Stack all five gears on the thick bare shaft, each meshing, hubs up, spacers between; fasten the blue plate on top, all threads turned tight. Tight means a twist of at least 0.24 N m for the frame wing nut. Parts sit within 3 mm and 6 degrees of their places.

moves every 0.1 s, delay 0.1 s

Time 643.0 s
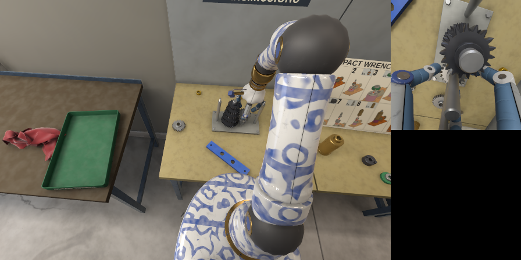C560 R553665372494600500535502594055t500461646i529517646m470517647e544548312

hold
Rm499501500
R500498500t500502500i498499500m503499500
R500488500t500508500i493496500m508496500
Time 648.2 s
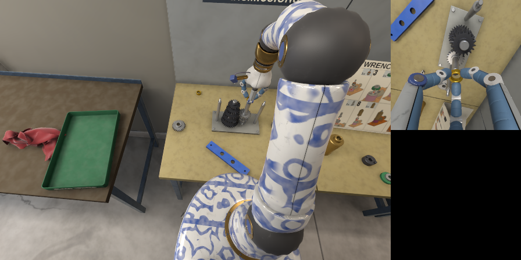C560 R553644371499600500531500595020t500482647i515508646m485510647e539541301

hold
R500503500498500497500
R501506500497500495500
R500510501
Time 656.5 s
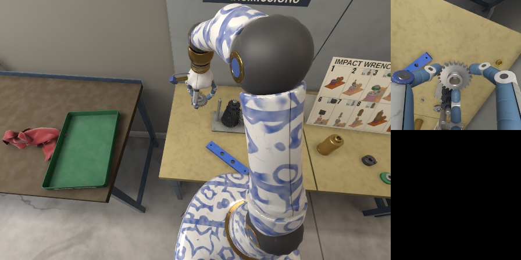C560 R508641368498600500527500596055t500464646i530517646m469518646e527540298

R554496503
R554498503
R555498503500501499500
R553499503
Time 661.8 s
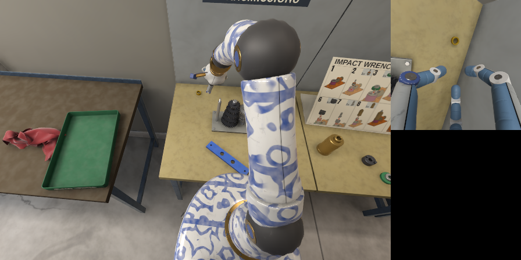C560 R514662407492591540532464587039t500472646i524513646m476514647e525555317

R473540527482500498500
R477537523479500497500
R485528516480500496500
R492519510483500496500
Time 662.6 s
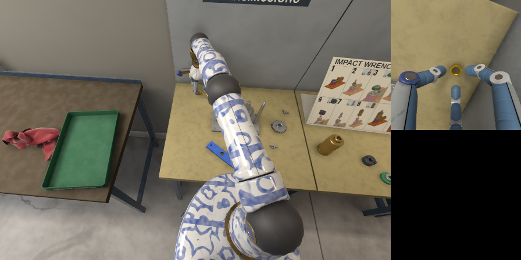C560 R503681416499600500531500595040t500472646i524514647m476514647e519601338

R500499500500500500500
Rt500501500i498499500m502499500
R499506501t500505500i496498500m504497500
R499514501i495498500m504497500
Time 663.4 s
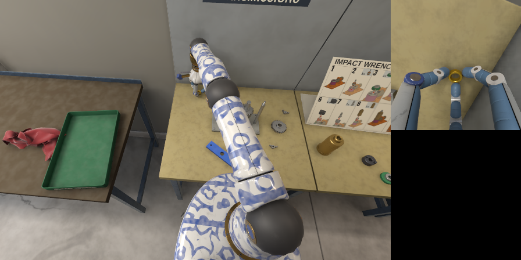C560 R503687416499600500531500595024t500480647i518510647m483510647e519606339

Rt500502500i496497500m499500500
Ri498499499m502498499
Rt500504498i494497497m506496497
R500499500t500507497i492496496m510494496
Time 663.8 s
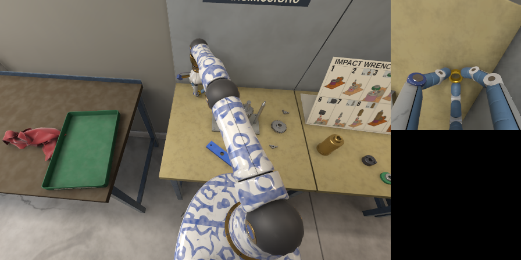C560 R503687417499600500531500595022t500481647i516509647m483510647e519606339

R501491499m509495496
R503481498
R508469493
R515459486i492495496m508495496
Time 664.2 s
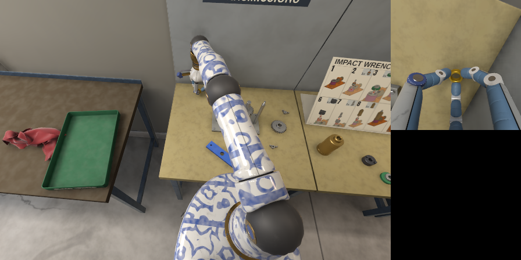C560 R505680415499600500531500595020t500482646i516509647m484510647e519597337

R521455479
R526456476t500507497i490495495m510494495
R528458474t500508496i489494494m511493494
R529459473499500500500
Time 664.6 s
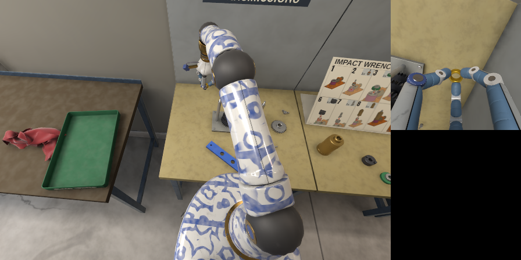C560 R514661406499600501531499595020t500482646i516508646m485509646e522572329

R531462471i490495495m510493495
R533465470
R536471467
R538477465
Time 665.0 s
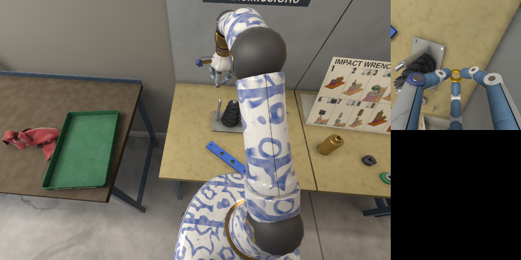C560 R528647393499600501531499595019t500482646i515508646m485509646e529554317

R540484464
R540491463
R538497465
R534500469499500500500
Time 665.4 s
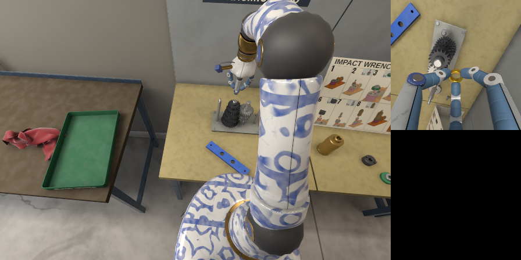C560 R544643378499600501531499595019t500482646i515508646m485509646e536543305

R525502477
R516504485e502497495
R508504493
hold
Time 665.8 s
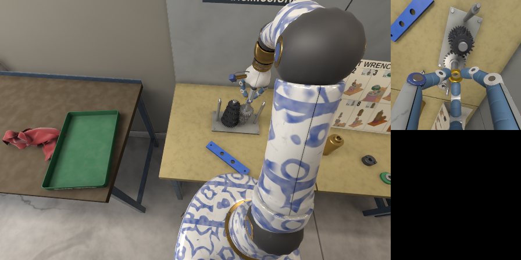C560 R552644371499600501531500595019t500482646i515508646m485509646e538541301

hold
hold
R500503501495500499500
R501507502491500498500
R501511502493500498500
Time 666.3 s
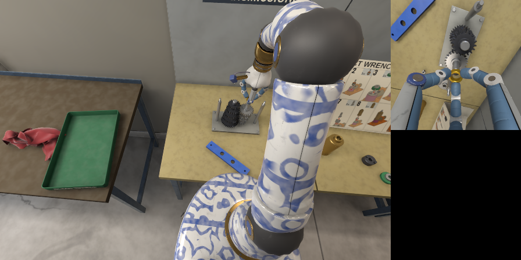C560 R552645371500600496531504595019t500482646i515508646m485509646e537543305

R500513500497500499500
R500518499
R500523500
R500520500
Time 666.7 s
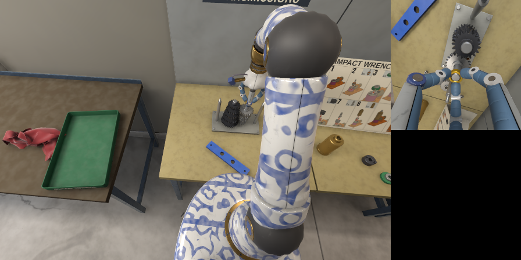C560 R553652371502600491531508595019t500482646i515508646m484509646e537547310

R500513500
R500506500
hold
hold
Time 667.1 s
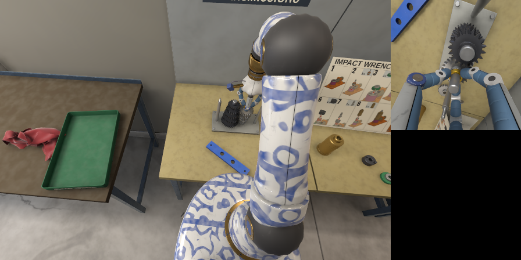C560 R553657371501600491531508595019t500482646i515508646m484509646e537548311

R500501500t500504498i495497498m506497497
Rt500499500i499500500m501500500
Ri501501500m499500500
R500499501t500499500i501501500m499501500
R500489501t500498500i502501500m498501500
R501476500501500500500t500497500i502502500m498502500
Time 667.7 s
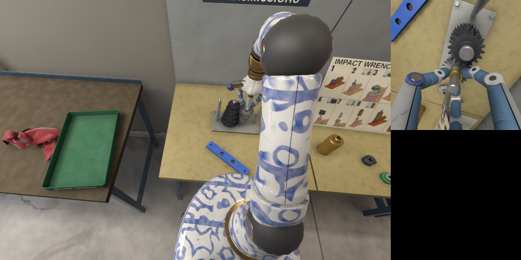C560 R553655371501600491531508595024t500480646i517509646m483510647e537547310

R505462499508499499500t500492500i508505500m492505500
R513458497515499498500t500487500i512507500m488507500
R528477493521498496500t500483500i516509500m485509500
R542503493523498494500t500481500i517510500m484509500
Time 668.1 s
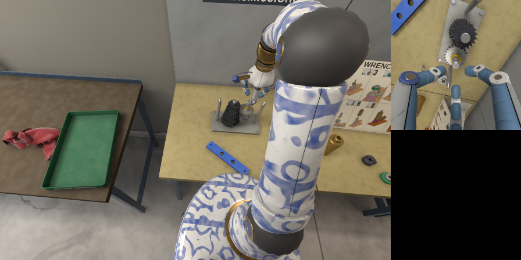C560 R559641371505599511529488595048t500467646i527516646m472516647e539538296

R545521493521498493500t500482500i517510500m484509500
R544529493517497492500
R543533493511497492500m493504500
R542536494505498494500
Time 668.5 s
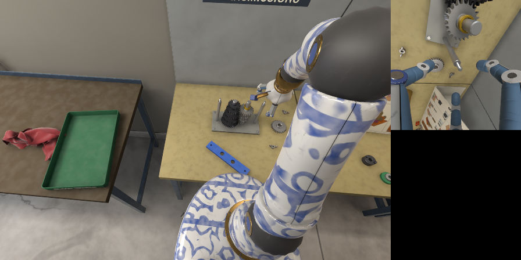C560 R578652369514592536523462590084t500450646i543525646m457525647e547537293

R539539496497498498500
R535541497490498501500
R526542498485498505500
R518541499482498508500
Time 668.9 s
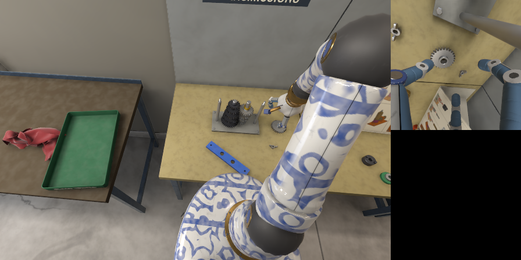C560 R593669367512596525521473594085t500449646i544525646m456525647e559546307

R511533501480498509500
R505523501481499509500
R501512500488499506500
hold
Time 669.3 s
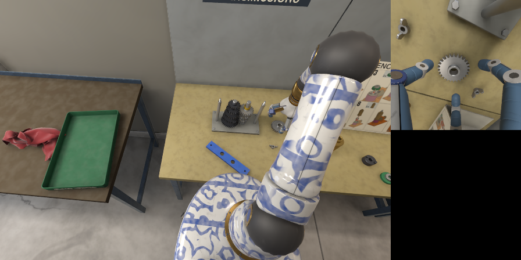C560 R595680366499600500520500598085t500449646i544525646m456525647e564559318

hold
hold
R501508502
R502516503501500499500
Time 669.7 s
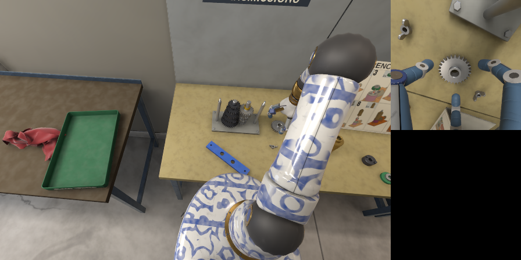C560 R595682367499600500520500598085t500449646i544525646m456525647e565560319

R502517502
R501512500
R500506499
hold
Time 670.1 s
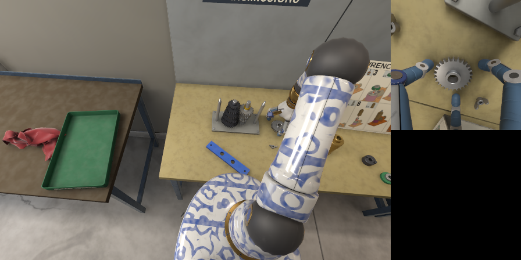C560 R596687367500600500520500598085t500449646i544525646m456525647e566564321

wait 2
Rt500503500i497499500m502499500
Rt500505500i495497500m504498500
Rt500505500
Rt500505500i496497500m504497500
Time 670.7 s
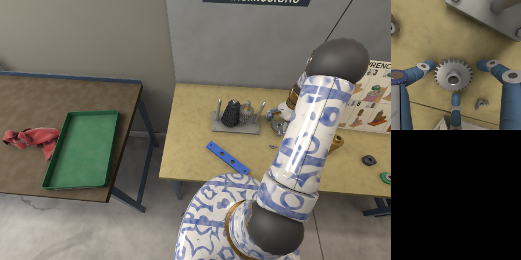C560 R596687367500600501520499598078t500453647i540523646m459524647e566563321

Rt500505500i496497500m504497500
Rt500501500i496498500m504497500
Rt500499500i496498500m505497500
Ri496498500m505498500
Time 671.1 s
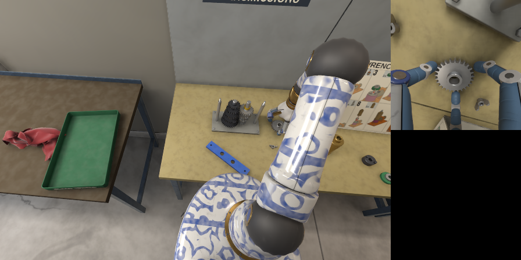C560 R596687367500600501520499598070t500455647i536521646m463521647e566563321

Ri496498500m505498500
R500500500i496498500m500500499
Rt500501500i499500500m502499499
Rt500508499i491495498m510494497
Rt500516497i482490494m520489494
Rt500520495i476486491m525486491
R500499500
R500494500
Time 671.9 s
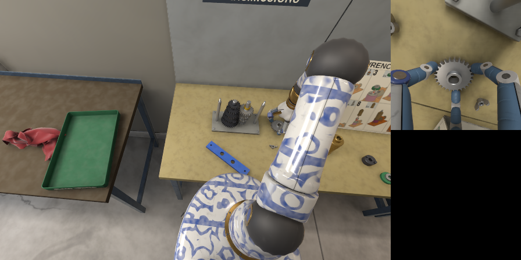C560 R596687367500600501520499598062t500457646i532519646m468519646e566563321

R499486500
R498473500
R496460501
R492450501
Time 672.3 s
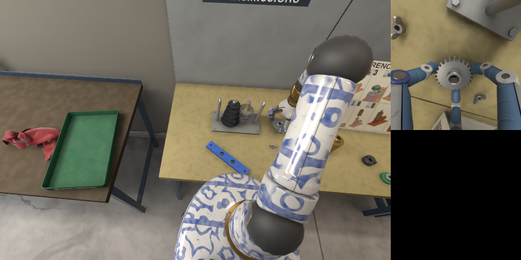C560 R595679367500600501520499598062t500457646i532518646m468518646e563557317

R489445501
R486443501
R484444502
R479447503
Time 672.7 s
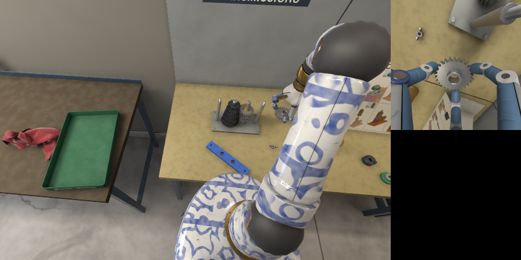C560 R590657367500600501520499598062t500457646i532518646m468518646e556546307

R473451504
R463460505
R454470505499501500500
R447483506
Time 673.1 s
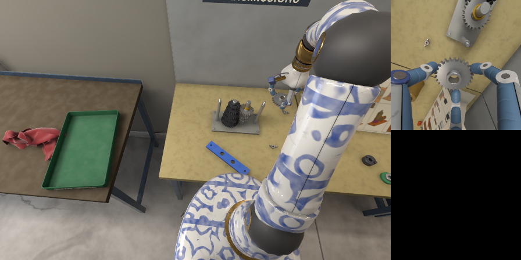C560 R577638369500600501520499598062t500457646i532518646m468518646e548540299

R447495506
R455509505
R465517504
R480519502
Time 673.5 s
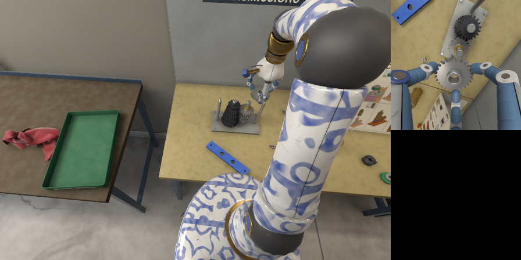C560 R556638371500600500521500598062t500457646i532518646m468518646e542540300

R492516501
R499508500
hold
hold
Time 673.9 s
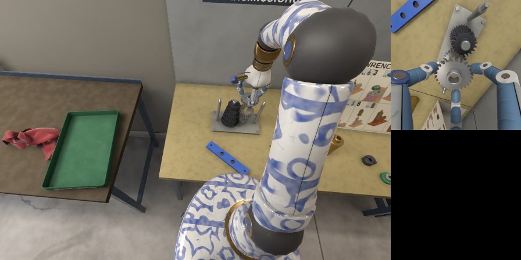C560 R553644372500600500521500598062t500457646i532518646m468518646e542541302

hold
R501502499500500501500
R502506499
R502509499
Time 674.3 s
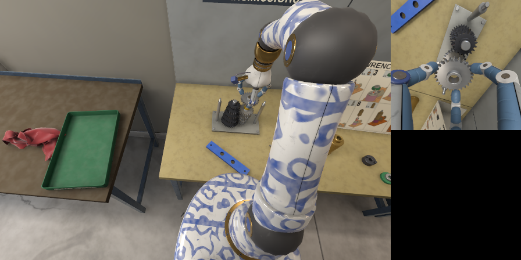C560 R553645371499600500521500598062t500457646i532518646m468518646e542541302

R500511500
R499514500
R500515500
R500511500
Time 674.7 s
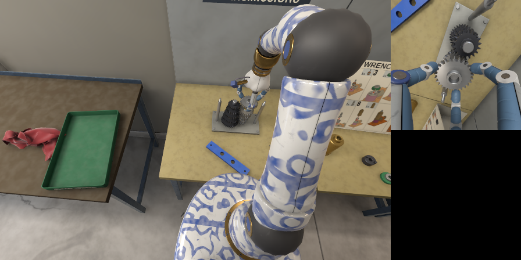C560 R553651371499600500521500598062t500457646i532518646m468519646e542543305

R500507499
R500503499
R500500500
hold
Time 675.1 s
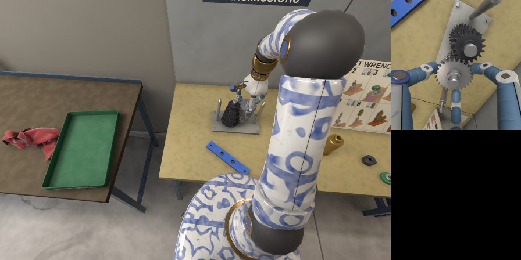C560 R553654371499600500521500598062t500457646i532518646m468519646e542544306

hold
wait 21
R500501500t500512497i485491495m515492495
Rt500503499i496498499m504498499
Rt500499500i501500500m499500500
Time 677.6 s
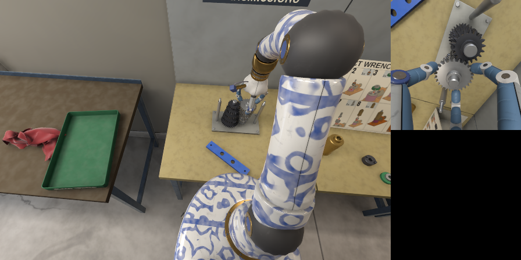C560 R553654372499600500521500598065t500456646i533519646m467519646e542544306

R500499501t500499500i501501500m499501500
R500488501t500499500i501501500m499501500
R499476498502501500500t500498500i502501500m498501500
R495467487511505500500t500496500i506504500m494503500
R490466474519510500500t500498500m494503500
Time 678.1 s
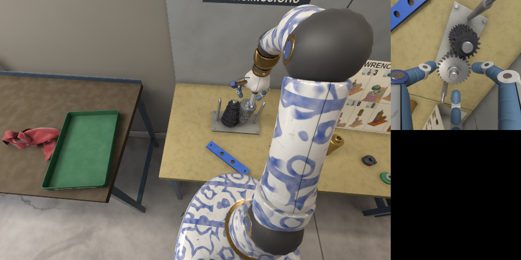C560 R552646370499600507524494597070t500453646i536520646m465521646e542539298

R484479461521514501500i505503500
R480499454516517503500
R480516454506519505500
R482527457496519506500
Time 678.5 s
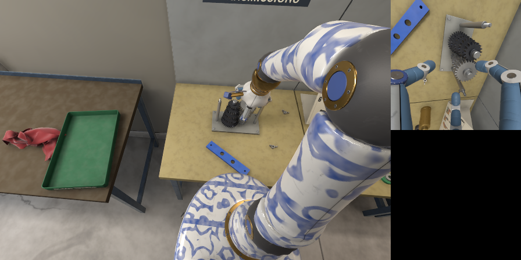C560 R545643353501596529547474584077t500452646i540523646m460523646e541530273

R484536464485517505500
R486541469478514504500
R487545472481509502500
R488545474488505501500
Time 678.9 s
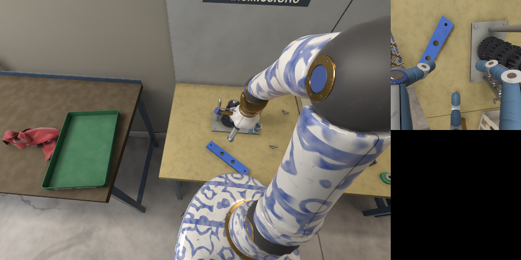C560 R539660338499600506564496576077t500452646i540523646m460523646e538533285

R489544475
R491540479
R494532486500500500500
R497522492
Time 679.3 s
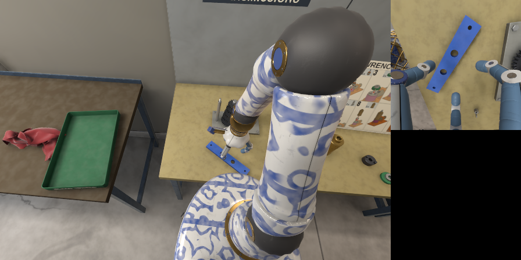C560 R535677329499600501566500575077t500452646i540523646m460523646e535539298

R499511497
R500503499
hold
hold
R500509500
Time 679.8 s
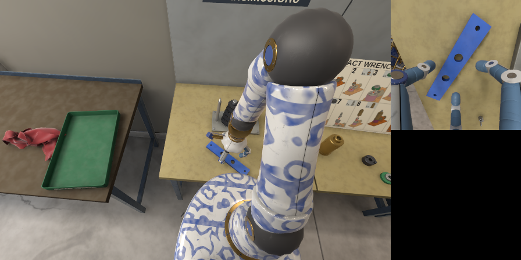C560 R534680328499600501566500575077t500452646i540523646m460523646e535541301

R500517500499501500500
R500517501
R500511500
R500506500
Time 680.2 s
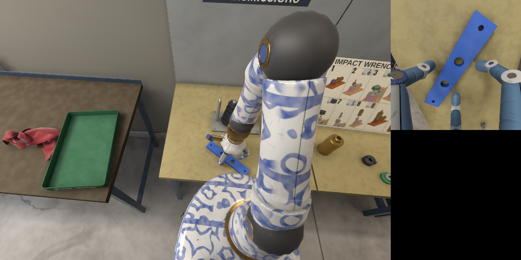C560 R534686328499600500567501575077t500452646i540523646m460523646e535545308

hold
Rm499501501
Ri501501501
Rt500503501i498499501m502499501
Rt500508500i492496500m507496500
Rt500512500i490494500m511494500
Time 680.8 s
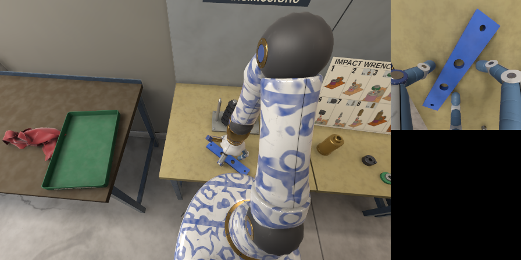C560 R534687328499600500567500575076t500454646i540523647m460523647e535545308

Rt500512500i490494500
Rt500512500i490494500m511494500
Rt500511500i490494500m510494500
Rt500501499i497498499m503498499
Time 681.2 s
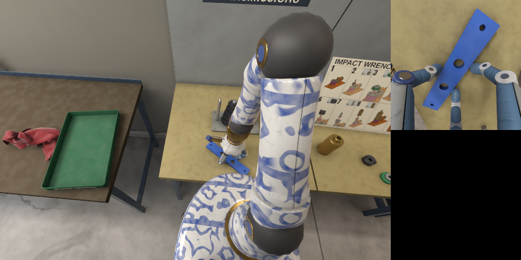C560 R534687328499600500567500575052t500467647i529517647m471517647e535545308

Rt500503498i494496497m506496497
Rt500506497i491494496m509494496
Ri492495497
Rt500510497i492494497m509494497
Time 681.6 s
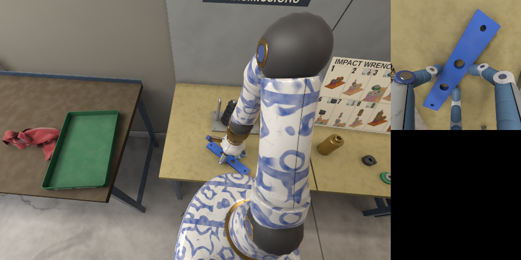C560 R534687328499600500567500575047t500467646i526516646m474516646e535546308

hold
Rm507493498
Ri493493498
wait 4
Ri494493497m506492497
hold
R500499500
R500495500
R500488501i495492498m505492498
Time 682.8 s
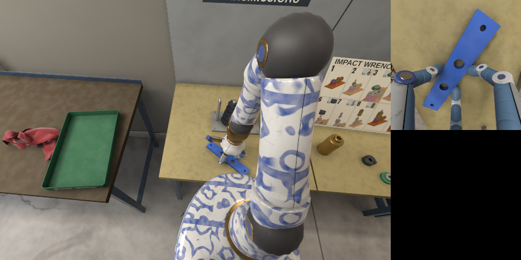C560 R534687328499600500567500575046t500467646i526515646m474515646e535545308

R501478505500498500500
R503469510500495500500
R506463517500493500500
R508461523500490500500
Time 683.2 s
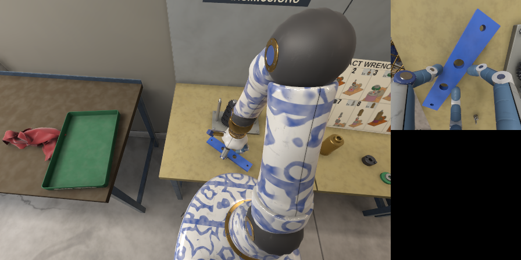C560 R536675333499600500562500579046t500466646i526515646m474515646e536539297

R509461528500488500500
R510463531500486500500
R510464531500484499500
R510464532500483499500i491495497m509495497
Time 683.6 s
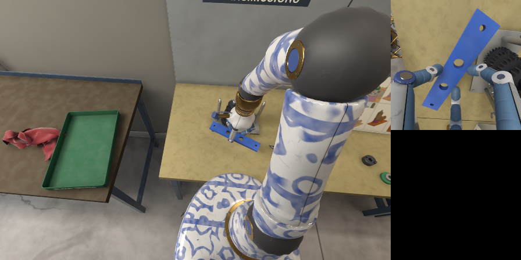C560 R540659345499600500544500590046t500466646i526515646m474515646e538535291

R510464531500483500500
R510465531500483500500
R508470527500485500500
R506477522500488500500i493493497m507494497
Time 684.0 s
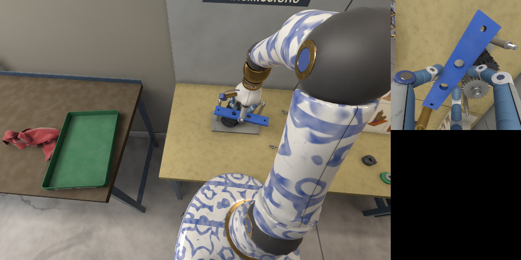C560 R543644358500600500521500598044t500467646i524516646m476516646e541535291

R505486515500490500500
R503494509500491500500
hold
Ri494492497m506493497
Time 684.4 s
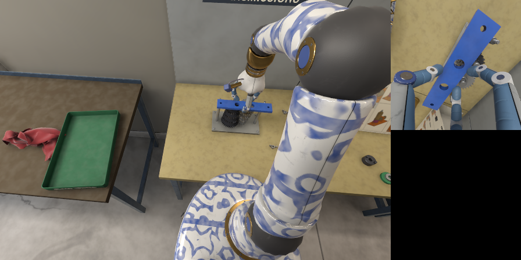C560 R545641362499600500509500600044t500467646i524516646m476516646e541536293

hold
hold
R501501508
R502502516e496507514
R502503522500499500500m505493498
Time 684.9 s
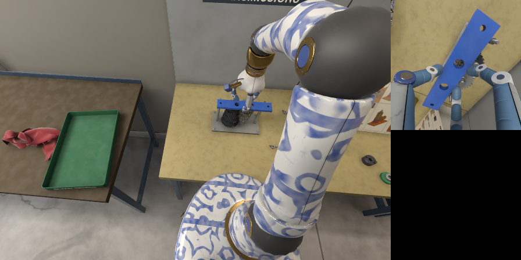C560 R545641365499600500509500600044t500467646i525515646m476515646e541538296

R502502522501499499500
R502501517
R501501510
R500502504
